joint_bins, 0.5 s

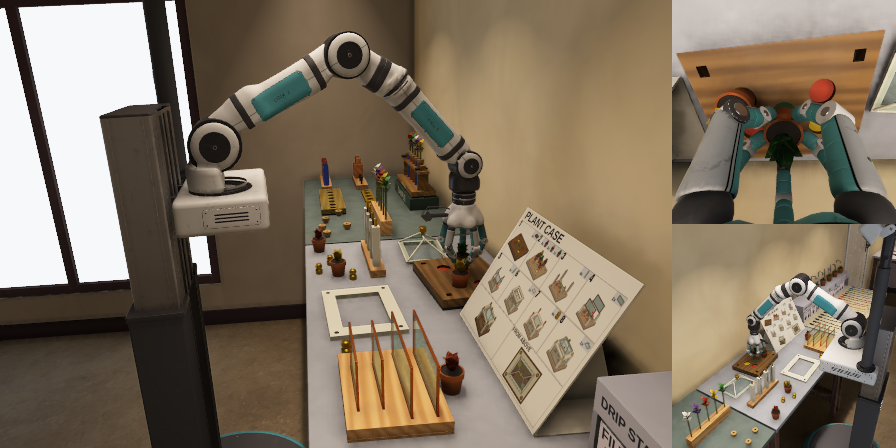R joints -2 54 84 0 42 -28, 671 25 908, 0 0 -100, 87 50 0, 40, tips 0 -28 146, 27 -9 146, 17 22 147, -17 23 146, -27 -9 147. Torso joints 790. Base. Camera 158 -1187 1430, 14 94 -31, 99 -16 -5

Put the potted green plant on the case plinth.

128 136 124 128 124 128 42 128 128 128 128 128 128 128 128 128 128 128 128 128 128 128 128 128 128 128
